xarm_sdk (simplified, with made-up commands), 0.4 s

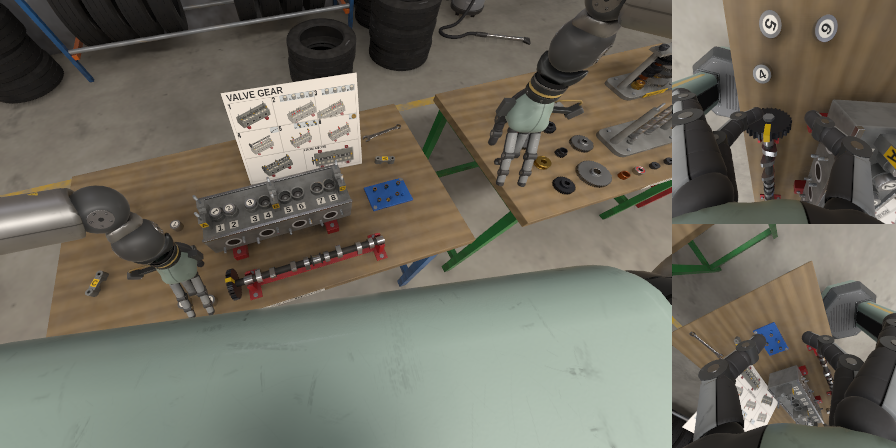R 492 -442 314, -1 0 -100, -99 17 1, 42, tips 0 -31 145, 23 103 129, 0 29 147, -23 102 129. L 338 317 125, 0 0 -100, 99 16 0, 48, tips 0 34 145, 23 -98 133, 0 -32 146, -23 -103 129. Base. Camera 117 -9 785, 44 -6 -90, -13 -99 0
right.set_servo_cartesian([491.7, -442.3, 314.5, 179.6, 0.0, -99.7])
right.set_gripper_position(282)
right.move_thumb(0.0, -30.6, 145.0)
right.move_index(23.0, 102.5, 129.0)
right.move_middle(0.0, 28.9, 146.7)
right.move_ring(-23.0, 102.5, 129.0)
left.set_servo_cartesian([338.0, 317.1, 125.3, -179.8, -0.2, 99.5])
left.set_gripper_position(326)
left.move_thumb(0.0, 33.9, 144.8)
left.move_index(23.0, -98.1, 133.1)
left.move_middle(0.0, -32.2, 146.3)
left.move_ring(-23.0, -102.6, 129.2)
base.move(0.0, 0.0, 0.0)

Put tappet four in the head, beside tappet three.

right.set_servo_cartesian([491.6, -442.3, 314.5, 179.6, 0.1, -99.7])
right.set_gripper_position(284)
right.move_thumb(0.0, -31.5, 144.9)
right.move_index(23.0, 102.3, 129.0)
right.move_middle(0.0, 29.2, 146.7)
right.move_ring(-23.0, 102.3, 129.0)
left.set_servo_cartesian([295.2, 333.0, 74.1, -179.8, -0.2, 99.5])
left.set_gripper_position(330)
left.move_thumb(0.0, 34.3, 144.9)
left.move_index(23.0, -102.6, 128.6)
left.move_middle(0.0, -32.5, 146.3)
left.move_ring(-23.0, -102.1, 129.9)
base.move(-0.1, -0.1, 0.0)
